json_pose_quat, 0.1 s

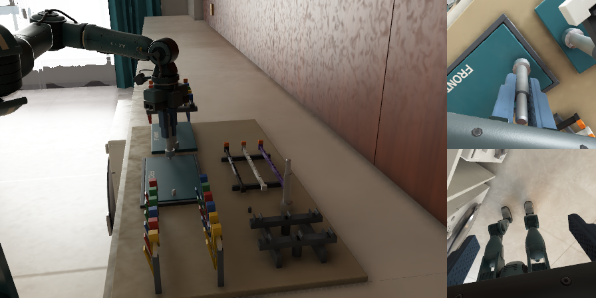R 395 -133 258, 0 0 -100, 0 -100 0, 110. L 136 602 98, 0 0 -100, 15 99 0, 15. Base. Camera 878 -189 481, -54 75 -37, 82 58 -2
{"right": {"position": [0.395, -0.133, 0.258], "rotation": [0.001, -1.000, 0.001, 0.000], "gripper": 0.110}, "left": {"position": [0.136, 0.602, 0.098], "rotation": [0.001, 0.078, 0.997, -0.001], "gripper": 0.015}, "base": [0.000, 0.000, 0.000]}

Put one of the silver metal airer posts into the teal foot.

{"left": {"position": [0.136, 0.602, 0.090], "rotation": [0.000, 0.078, 0.997, -0.001], "gripper": 0.000}}
